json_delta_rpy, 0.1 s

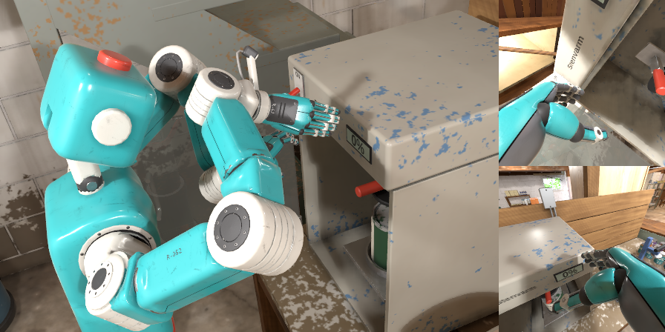R 351 -45 548, 62 54 -56, 65 -76 -2, 63, tips 10 -8 81, 14 69 82, 3 70 83, -8 70 80, -19 69 68. L 351 72 390, 59 36 -72, -62 -37 -69, 54, tips 10 1 82, 14 -63 83, 3 -63 83, -8 -63 80, -18 -64 70. Camera 75 -674 944, 22 79 -58, 93 -34 -12

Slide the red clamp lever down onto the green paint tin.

{"right": {"position": {"x": 0.5, "y": 0.0, "z": -10.4}}, "left": {"position": {"x": 1.1, "y": -0.2, "z": -10.4}, "grip": 0.86}}
